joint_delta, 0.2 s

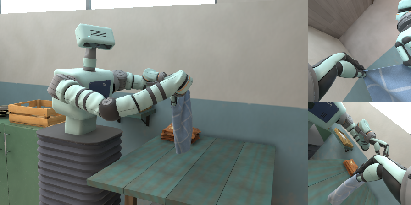R joints 77 31 -32 66 154 -113 -25, 511 -24 1100, -16 35 -92, -37 84 39, 0, tips 11 32 106, 18 40 105, 4 43 106. L joints 77 51 -53 133 45 -118 121, 526 93 1176, 77 -5 -64, -64 -5 -77, 0, tips 13 -35 106, 20 -41 105, 3 -40 106. Torso joints 249. Base. Camera 935 -1215 1324, -39 90 -16, 91 40 3

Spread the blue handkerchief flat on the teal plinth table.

R493494504488505498489500t502516495i499494497m500496499 L501465490496487414513500t501486495i497508497m501504497 B500500500
